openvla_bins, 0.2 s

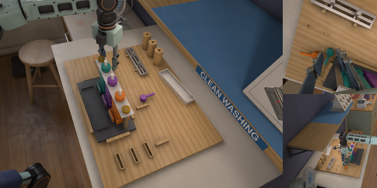R -135 -129 866, -8 62 78, 88 41 -24, 42. Base. Camera 671, 8 -62 -78

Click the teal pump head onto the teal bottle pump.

128 135 136 128 128 128 77 128 128 128
